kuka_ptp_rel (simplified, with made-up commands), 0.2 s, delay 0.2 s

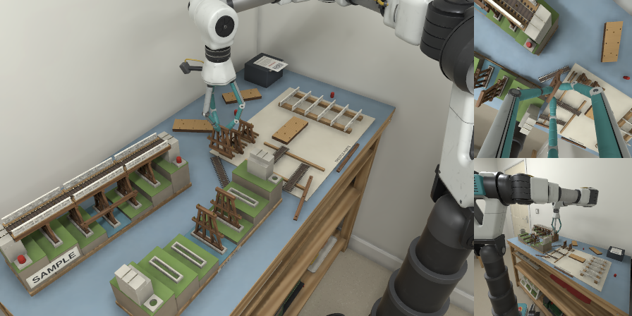R joints 84 74 -88 100 -93 86 -23, 466 -387 176, 1 0 -100, -66 -75 0, 18, tips 0 -6 199, 17 10 199, -17 10 199. Torso joints 482. Base. Camera 500 480 817, -7 -75 -66, -100 9 0

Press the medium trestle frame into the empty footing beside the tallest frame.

PTP_REL {A1 2.66, A2 -5.45, A3 -0.22, A4 -0.46, A5 1.38, A6 2.06, A7 5.01}
GRIP(2.6)
